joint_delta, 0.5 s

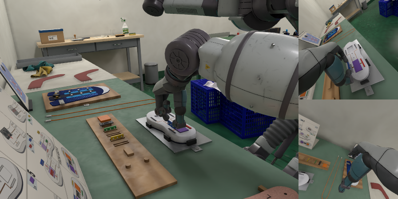R joints 126 48 -56 118 -105 107 -119, 654 -171 439, 0 0 -100, 100 0 0, 119, tips 21 -14 152, 30 130 154, 6 130 155. L joints 75 58 -48 121 85 -66 -25, 595 153 55, 2 -2 -100, -24 97 -3, 18, tips 24 -31 134, 25 -84 136, 9 -55 79. Torso joints 377. Camera 795 776 351, -21 -92 -32, -97 24 -7

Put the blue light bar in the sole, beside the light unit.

L493498497494500502496485t501490496i502510496m500500501
